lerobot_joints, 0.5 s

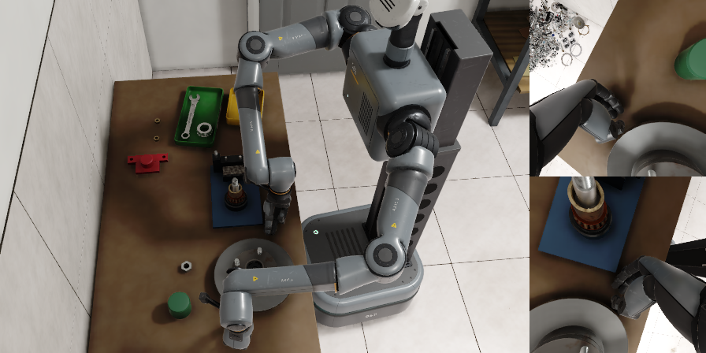R joints 91 18 -100 86 -91 56 25, 420 159 31, 34 62 -71, -34 -62 -70, 13, tips 16 38 120, 25 68 125, 6 67 125, -14 43 56. L joints 38 65 -43 75 83 -84 73, 557 410 29, -34 -62 -71, -34 -62 71, 12, tips 15 -35 120, 25 -64 124, 6 -64 125, -13 -42 57. Torso joints 626. Base. Camera 638 984 1426, -15 -58 -80, -97 23 1
{"right_j1.pos": 90.5, "right_j2.pos": 17.6, "right_j3.pos": -99.9, "right_j4.pos": 85.9, "right_j5.pos": -90.9, "right_j6.pos": 56.0, "right_j7.pos": 25.0, "right_grip.pos": 14, "right_thumb_x.pos": 15.7, "right_thumb_y.pos": 38.0, "right_thumb_z.pos": 119.5, "right_index_x.pos": 25.4, "right_index_y.pos": 68.4, "right_index_z.pos": 125.4, "right_middle_x.pos": 5.6, "right_middle_y.pos": 67.1, "right_middle_z.pos": 125.2, "right_ring_x.pos": -13.6, "right_ring_y.pos": 43.0, "right_ring_z.pos": 55.9, "left_j1.pos": 37.8, "left_j2.pos": 65.1, "left_j3.pos": -42.7, "left_j4.pos": 75.3, "left_j5.pos": 82.8, "left_j6.pos": -83.8, "left_j7.pos": 72.8, "left_grip.pos": 13, "left_thumb_x.pos": 15.1, "left_thumb_y.pos": -35.3, "left_thumb_z.pos": 120.3, "left_index_x.pos": 25.1, "left_index_y.pos": -64.1, "left_index_z.pos": 124.3, "left_middle_x.pos": 5.6, "left_middle_y.pos": -64.3, "left_middle_z.pos": 125.4, "left_ring_x.pos": -13.5, "left_ring_y.pos": -41.8, "left_ring_z.pos": 56.7, "t1.pos": 626.5, "forward.pos": 0.0, "left.pos": 0.0, "turn_left.pos": 0.0}

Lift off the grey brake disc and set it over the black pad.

{"right_j1.pos": 95.2, "right_j2.pos": 21.9, "right_j3.pos": -95.7, "right_j4.pos": 90.6, "right_j5.pos": -86.9, "right_j6.pos": 60.5, "right_j7.pos": 24.9, "right_grip.pos": 68, "right_thumb_x.pos": 16.8, "right_thumb_y.pos": 6.1, "right_thumb_z.pos": 123.4, "right_index_x.pos": 26.9, "right_index_y.pos": 88.4, "right_index_z.pos": 124.2, "right_middle_x.pos": 5.6, "right_middle_y.pos": 87.9, "right_middle_z.pos": 124.5, "right_ring_x.pos": -13.4, "right_ring_y.pos": 40.4, "right_ring_z.pos": 65.6, "left_j1.pos": 38.4, "left_j2.pos": 67.3, "left_j3.pos": -41.2, "left_j4.pos": 77.7, "left_j5.pos": 84.2, "left_j6.pos": -86.3, "left_j7.pos": 73.9, "left_grip.pos": 60, "left_thumb_x.pos": 16.6, "left_thumb_y.pos": -13.5, "left_thumb_z.pos": 122.8, "left_index_x.pos": 26.2, "left_index_y.pos": -81.2, "left_index_z.pos": 124.3, "left_middle_x.pos": 5.6, "left_middle_y.pos": -94.8, "left_middle_z.pos": 121.7, "left_ring_x.pos": -13.3, "left_ring_y.pos": -39.9, "left_ring_z.pos": 65.7, "t1.pos": 627.0, "forward.pos": 0.0, "left.pos": 0.0, "turn_left.pos": 0.0}
